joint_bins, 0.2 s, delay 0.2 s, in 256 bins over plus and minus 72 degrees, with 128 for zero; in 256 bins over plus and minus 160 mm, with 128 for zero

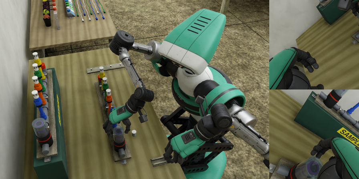R joints 138 10 -101 100 81 -91 107, 521 54 127, 4 -1 -100, 94 -34 4, 56, tips 14 11 124, 24 81 126, 6 82 125, -10 41 62, -22 40 55. L joints -14 88 77 122 102 -93 19, 419 334 244, 0 0 -100, -97 25 0, 35, tips 15 -22 124, 24 -72 125, 6 -72 125, -10 -40 66, -22 -39 59. Torso joints 116. Base. Camera 783 713 1001, -34 -66 -67, -88 47 -1

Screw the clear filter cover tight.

121 141 132 130 133 150 83 146 128 128 128 128 128 128 128 128 128 128 128 128 128 128 130 128 128 128 128 128 128 128 95 128 128 128 128 128 128 128 128 128 128 128 128 128 128 128 129 128 128 128
